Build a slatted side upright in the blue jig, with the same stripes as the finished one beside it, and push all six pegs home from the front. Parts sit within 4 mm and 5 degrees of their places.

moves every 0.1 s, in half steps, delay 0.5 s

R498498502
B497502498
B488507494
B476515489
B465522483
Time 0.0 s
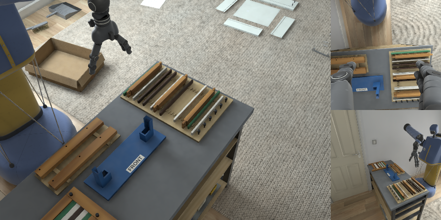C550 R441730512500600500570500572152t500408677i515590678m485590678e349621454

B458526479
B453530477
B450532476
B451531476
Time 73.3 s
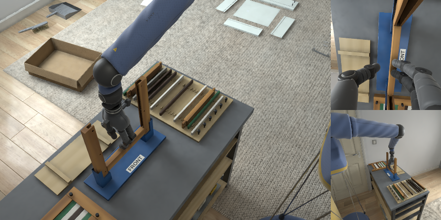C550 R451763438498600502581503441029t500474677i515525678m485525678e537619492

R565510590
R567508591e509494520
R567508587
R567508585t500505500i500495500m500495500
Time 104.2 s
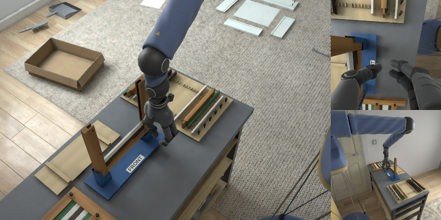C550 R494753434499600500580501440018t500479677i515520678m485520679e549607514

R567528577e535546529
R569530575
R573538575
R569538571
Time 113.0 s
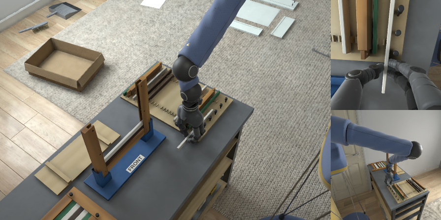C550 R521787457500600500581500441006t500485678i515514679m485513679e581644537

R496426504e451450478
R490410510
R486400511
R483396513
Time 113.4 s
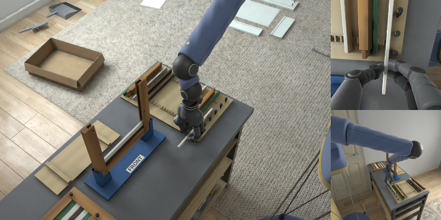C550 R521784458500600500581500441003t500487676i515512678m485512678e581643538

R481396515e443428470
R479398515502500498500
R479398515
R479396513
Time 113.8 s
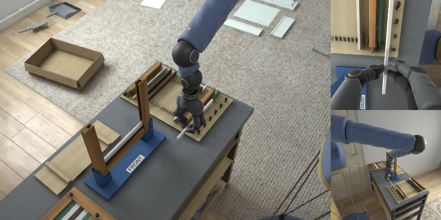C550 R520768458499600500581500441003t500487676i515512678m485512678e582632542

R479396513
R477398515
R476400511e438424454
R468400505e428414443
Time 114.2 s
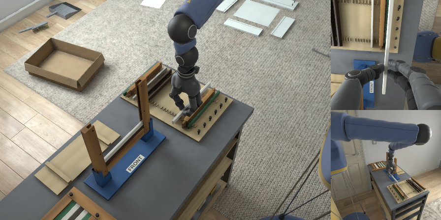C550 R515744461500600501581501441003t500487676i515512678m485512678e582617545

R456412490e409394421
R443424478500502498500e394368396
R429442465e383376374
R420458453e379418367
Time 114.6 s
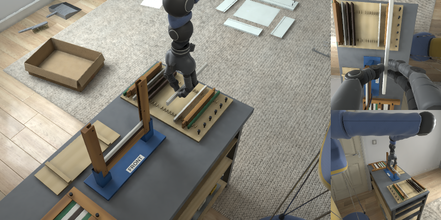C550 R510721463500600501581501441003t500487676i515512678m485512678e584603547

R418480445e379468369
R418494443
R416500441
R416502437
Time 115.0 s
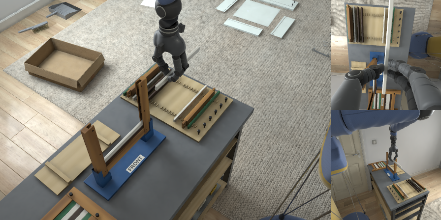C550 R500700461500600501580500441003t500487676i515512678m485512678e578580541

R416502433
R418502435
R424506439e402516342
R438510446
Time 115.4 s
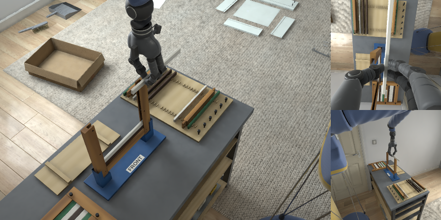C550 R481694449501600501580499440003t500487676i515512678m485512678e562570524

R455512460
R475512473
R490508490
hold
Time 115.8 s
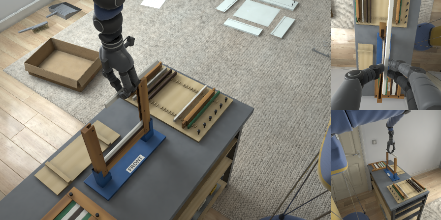C550 R462694434502600500580499440003t500487676i515512678m485512678e547573506

hold
hold
hold
hold
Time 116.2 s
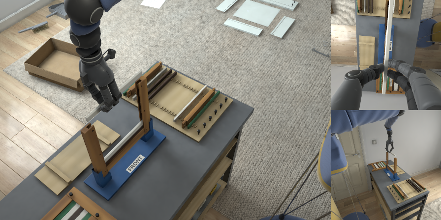C550 R450697423501600501580499440003t500487676i515512678m485512678e539575492

R502506504498498500500
R502508504494498498500
R502510504492498498500
R502508504492498498500
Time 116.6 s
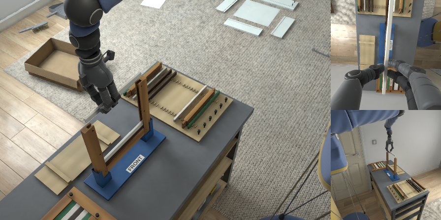C550 R450697423501600500580500440003t500487676i515512678m485512678e539575492

R502510504
R504514502
R504516502
R504518504
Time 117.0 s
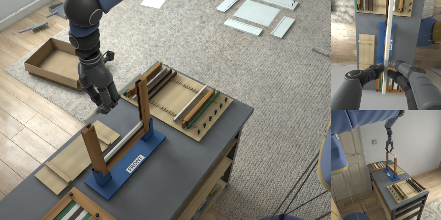C550 R450697423501600498581498441003t500487676i515512678m485512678e539576493

R506516506
R506512508502500498500t500522489i500482492
R504512506504500496500
R504516502506498496500
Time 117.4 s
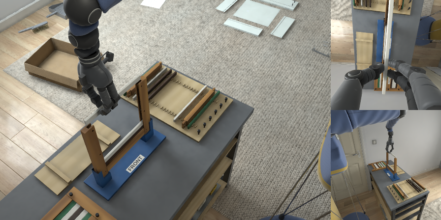C550 R450699423502600495581495442003t500487676i515512678m485512678e539579494

R502520500
R500520502502500498500
R504514504
R504506504
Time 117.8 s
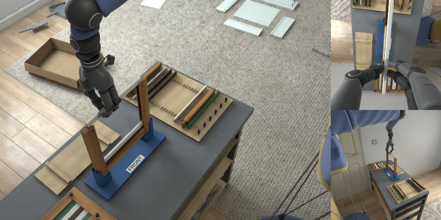C550 R450702423503600495581495442003t500487676i515512678m485512678e539581494

R504504504
hold
hold
hold
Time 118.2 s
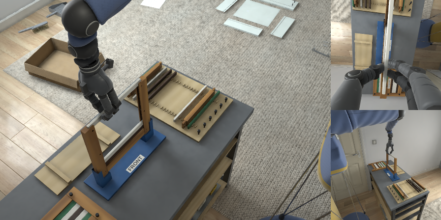C550 R450706423505600498581495442003t500487676i515512678m485512678e537582490

hold
R504502504
hold
hold
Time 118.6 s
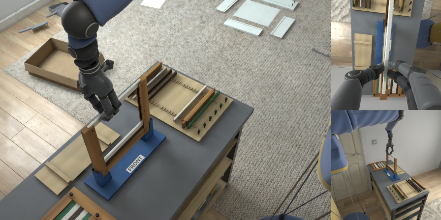C550 R450707423505600498581495442003t500487676i515512678m485512678e536583490

R504520504
R504540504
R504560502
R502574504e457556410
R504586504e457562406
R504592504
R506598502500500502500
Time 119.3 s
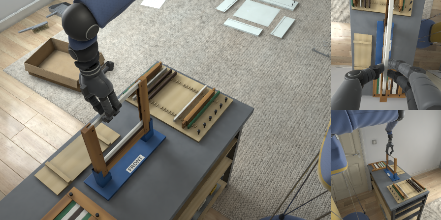C550 R450709423506600498581494442003t500487676i515512678m485512678e536584490

R504596502
R504588504
R504578504
R506562504
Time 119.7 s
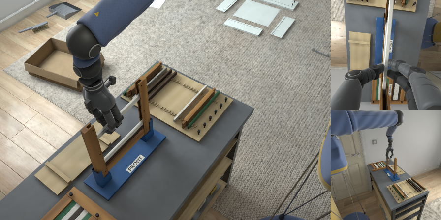C550 R450726423506600498581494442003t500487676i515512678m485512678e534593487

R504542502
R504528502
R504520504t500516493i500486494m500486494
R504512504t500506498i500495498m500495498
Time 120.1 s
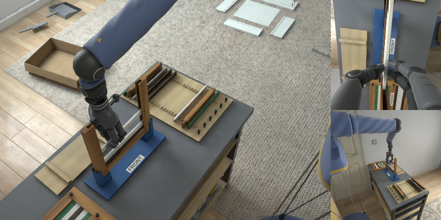C550 R450746423506600498581494442003t500487676i515512678m485512678e532607484

R504508504t500499500i500501500m500501500
Rt500498500i500502500m500502500
Rt500497500i500503500m500503500
Rt500496500i500504500m500504500
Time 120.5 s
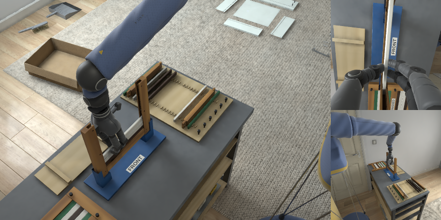C550 R450755423505600498581495442003t500487676i515512678m485512678e532614482

Rt500495500i500505500m500505500
R506502504
Ri500502500
R504492504
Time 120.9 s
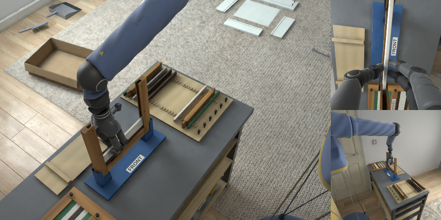C550 R450756423505600498581495442007t500484676i515514678m485514678e532615481

R502474506
R489466520e473490425
R468476543502502502500e473496419
R450486562502502504500
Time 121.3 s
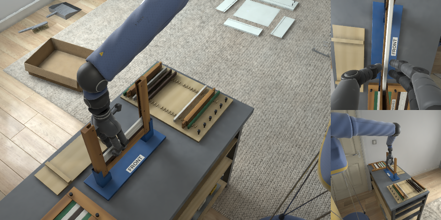C550 R450756423505600498581495442017t500480676i515519678m485519678e532616481

R441494576502500504500
R453496586502502504500
R478498595502502506500
R508502602
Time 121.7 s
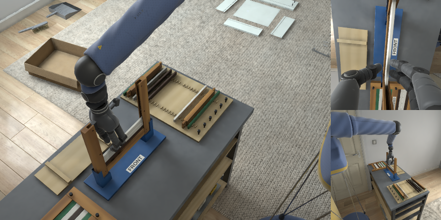C550 R447750426505600498581495442018t500479676i515519678m485519678e532612482

R540506598
R559508592e506498512
R565508590
R563508586
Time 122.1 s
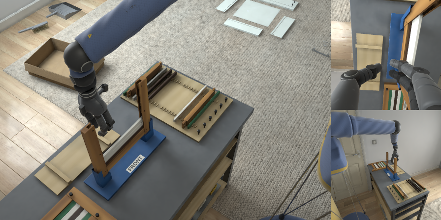C550 R435748442502600499580498441018t500479676i515519678m485519678e532611481

R565510586
R565510586
R563510586
R563514586t500501500i500499500m500499500e508500512
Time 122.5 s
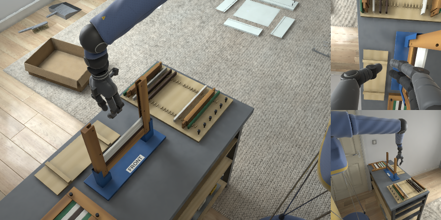C550 R444748463500600500580500441018t500479676i515519678m485519678e539609498

R563522584t500505498i500496499m500496499e508500508
R559528582t500502500i500499500m500498500e506508506
R557538582t500506498i500496499m500495499e508516504
R553542582t500500501i500499500m500499500e512534508
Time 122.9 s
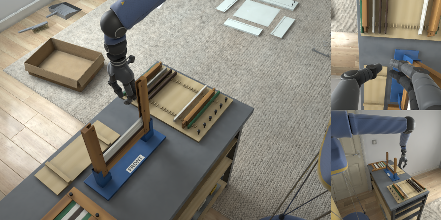C550 R458750482500600500580500441018t500479676i515519678m485519678e550606515

R555546582t500499501i500500501m500501501e516548513
R555546582m500502501e512538508
R555548578e506526502
R549542574t500499500m500501500e500516498
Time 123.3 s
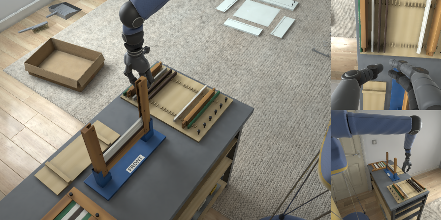C550 R471755500500600500580500441013t500482676i515517678m485517678e561606528

R548540568e502520498
R534532553e506532498
R527524539e500530494
R519516525e485510485
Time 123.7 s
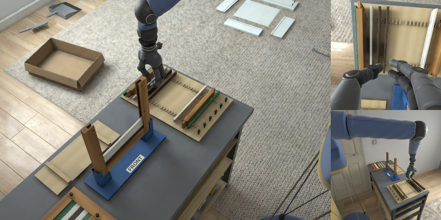C550 R483765518500600500581500441013t500482676i515517678m485517678e572614538

R508506510
hold
hold
hold
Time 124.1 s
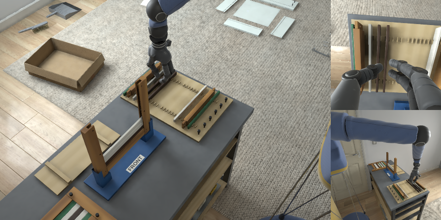C550 R491773532500600500581500441014t500481676i515517678m485517678e581621544

hold
hold
hold
R500510494504500506500
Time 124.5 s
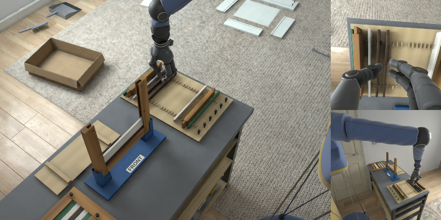C550 R493774534500600500581500441014t500481676i515517678m485517678e583623545

R499520486508500512500
R499528480511500516500
R497532476513500519500e485524485
R495534480509500516500e487540483
R494534488506500510500e479536477
R496532498504500506500
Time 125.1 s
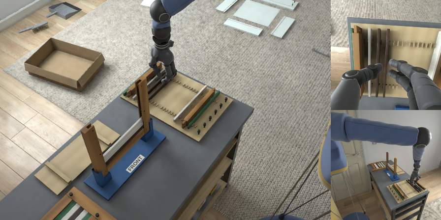C550 R492775533497600502580503441014t500481676i515517678m485517678e584623545

R498526502t500504500i500495500m500495500
R500516502t500505500i500494500
R500508500i500494500m500495500
Rt500499500i500499499m500494499
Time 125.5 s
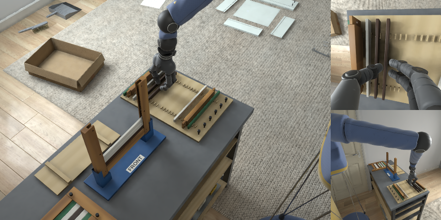C550 R491782529486599510579517442014t500481676i515517678m485517678e588629547

R502504500t500508497i500493497m500494498
Rt500517492i500487494m500488494
Rt500525488i500482492m500484492
Ri500482492m500483492
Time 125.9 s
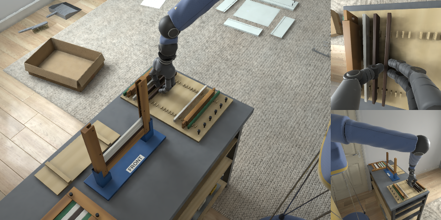C550 R490786529485598512579519442007t500484677i515514679m485514678e588633546

R502492502t500521490i500481492m500482492
R502480502
R502464502
R502450500
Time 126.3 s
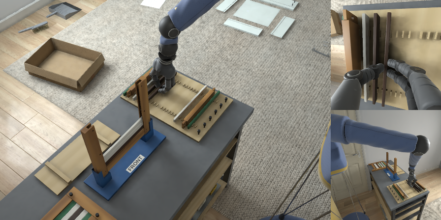C550 R490786528485598512579519442004t500486676i515512678m485512678e588633546

R500432494498500498500
R499418484e464442489
R497408474496500496500e459438484
R497404466496500494500e451436478
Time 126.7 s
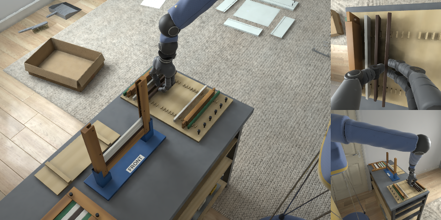C550 R490783528485598511579519442003t500487675i515512678m485512678e589632547

R495404464496500494500
R495406464494500492500
R495404462494500492500
R493404462494500492500
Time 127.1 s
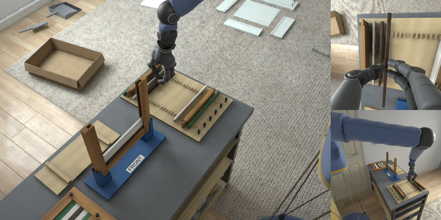C550 R490767526485598511579518442003t500487675i515512678m485512678e591623550

R495404462
R495404460496500494500e434434456
R495406462494500492500
R493406460494500492500
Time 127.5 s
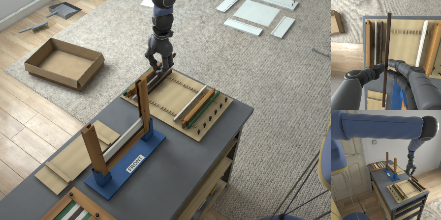C550 R488745517489599508580513441003t500487675i515512678m485512678e591610552

R490412454494500492500
R486418443e413430431
R481428431496500494500e401418416
R475440423e395440410
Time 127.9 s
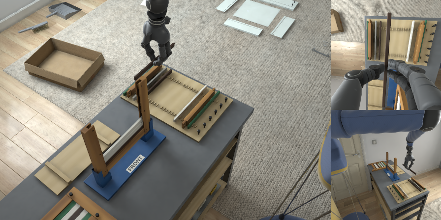C550 R487723508493600505580508441003t500487675i515512678m485512678e590598551

R471460415498500496500e391468406
R467474409e388482400
R465488409e386490394
R463496407498500500500e384472380
